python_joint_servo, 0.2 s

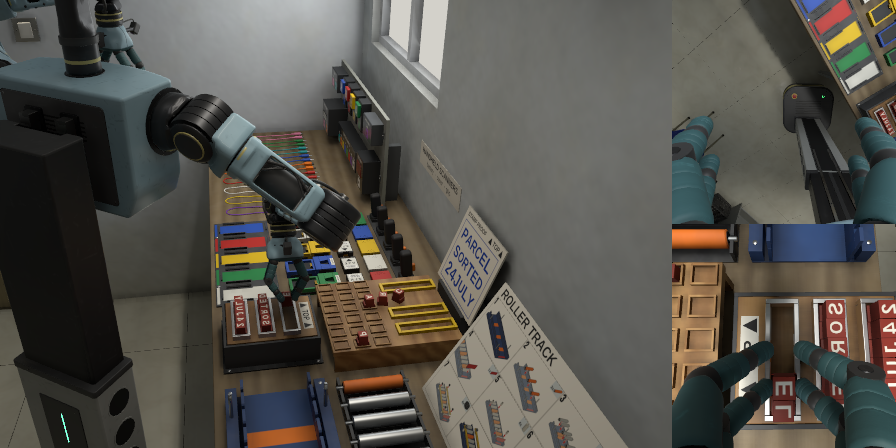R joints 19 55 -58 111 -127 102 105, 258 -289 63, -38 -26 -89, -58 81 1, 15, tips 19 -16 131, 19 16 131, -19 16 131, -19 -16 131. L joints 138 61 -109 123 -58 98 -29, 352 213 464, 0 0 -100, 0 -100 0, 112, tips 19 66 131, 19 -66 131, -19 -66 131, -19 66 131. Torso joints 890. Base. Camera -768 -871 911, 79 36 -49, 42 -91 2
right.servo_j([0.330, 0.952, -1.010, 1.946, -2.223, 1.776, 1.840])
right.gripper.move(0.015)
right.move_thumb(0.019, -0.016, 0.131)
right.move_index(0.019, 0.016, 0.131)
right.move_middle(-0.019, 0.016, 0.131)
right.move_ring(-0.019, -0.016, 0.131)
left.servo_j([2.415, 1.059, -1.907, 2.147, -1.014, 1.704, -0.514])
left.gripper.move(0.112)
left.move_thumb(0.019, 0.066, 0.131)
left.move_index(0.019, -0.066, 0.131)
left.move_middle(-0.019, -0.066, 0.131)
left.move_ring(-0.019, 0.066, 0.131)
torso.move(0.890)
base.move(0.000, 0.000, 0.000)

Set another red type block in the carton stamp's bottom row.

right.servo_j([0.341, 0.949, -0.977, 1.878, -2.127, 1.753, 1.746])
right.move_thumb(0.019, -0.015, 0.131)
right.move_index(0.019, 0.015, 0.131)
right.move_middle(-0.019, 0.009, 0.129)
right.move_ring(-0.019, -0.009, 0.129)
